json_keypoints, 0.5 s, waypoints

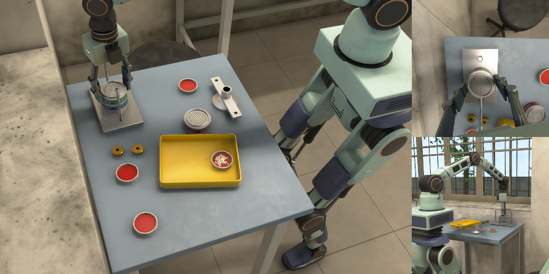R 654 -172 74, 0 0 -100, -95 -32 0, 73. Base. Camera 733 699 929, -24 -58 -78, -95 32 5
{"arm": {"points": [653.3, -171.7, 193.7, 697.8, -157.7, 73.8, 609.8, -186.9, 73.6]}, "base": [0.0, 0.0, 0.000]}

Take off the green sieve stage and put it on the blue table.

{"arm": {"points": [640.1, -165.6, 294.0, 680.5, -152.9, 174.1, 600.5, -179.5, 173.9]}, "base": [-0.1, 0.1, 0.000]}
